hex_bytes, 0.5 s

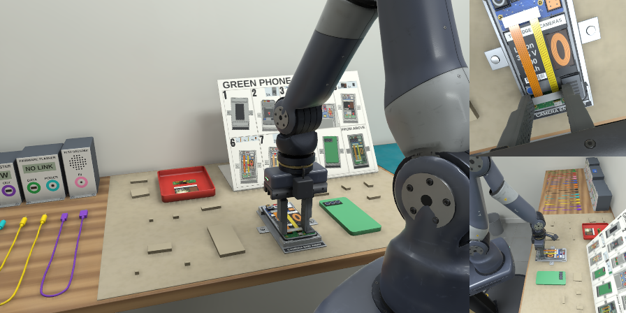R 107 392 678, 0 100 -1, 97 0 26, 35. Base. Camera 427, -1 34 94, 100 3 0

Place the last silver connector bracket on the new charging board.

7FE8057C57FC809807A5F800800800
